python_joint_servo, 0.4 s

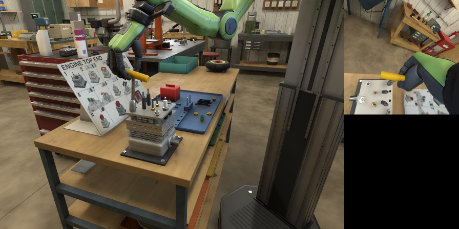R joints 36 0 78 -85 -9, 640 -164 1090, -14 -10 -99, 98 12 -15, 12, tips 13 34 124, 21 59 125, 4 62 126, -13 68 122. Torso joints 924. Base. Camera 866 413 1240, -49 -77 -42, -84 54 -1
arm.servo_j([0.631, 0.005, 1.364, -1.490, -0.155])
arm.gripper.move(0.012)
arm.move_thumb(0.013, 0.034, 0.124)
arm.move_index(0.021, 0.059, 0.125)
arm.move_middle(0.004, 0.062, 0.126)
arm.move_ring(-0.013, 0.068, 0.122)
torso.move(0.924)
base.move(0.000, 0.000, 0.000)

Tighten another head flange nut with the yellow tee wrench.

arm.servo_j([0.625, 0.008, 1.377, -1.496, -0.147])
arm.gripper.move(0.000)
arm.move_thumb(0.024, 0.055, 0.116)
arm.move_index(0.021, 0.051, 0.122)
arm.move_middle(0.004, 0.055, 0.122)
arm.move_ring(-0.012, 0.060, 0.119)
